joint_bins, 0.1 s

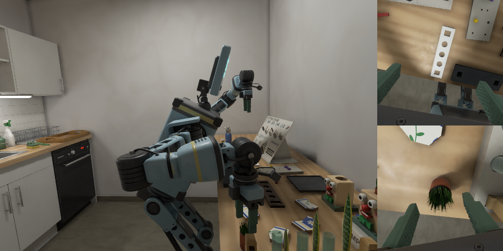R joints 125 118 -90 128 92 -98 -9, 244 -535 88, 0 0 -100, 34 -94 -1, 64. L joints 150 44 -76 108 126 -115 75, 378 210 354, 0 0 -100, 0 -100 0, 110. Torso joints 391. Base. Camera 159 -1088 451, -12 98 -14, 99 11 -5

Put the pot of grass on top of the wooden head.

129 128 119 128 122 134 128 148 127 128 128 128 127 129 128 255 129 128 128 128
